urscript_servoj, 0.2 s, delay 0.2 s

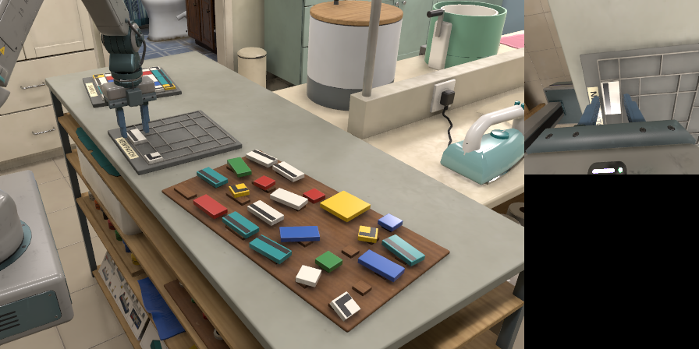R joints -38 41 13 100 -13 40 -34, 415 391 36, 0 0 -100, 100 3 0, 43. Torso joints 533. Base. Camera 158 -732 561, 41 76 -51, 88 -48 0
servoj([-0.6695, 0.7218, 0.2195, 1.7471, -0.2193, 0.6949, -0.5997])
rq_move(154)
set_torso([0.533])
set_base([0.000, 0.000, 0.0000])

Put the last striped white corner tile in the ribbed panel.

servoj([-0.5344, 0.6153, 0.2619, 1.8750, -0.1943, 0.6564, -0.7138])
set_base([0.000, 0.000, -0.0002])
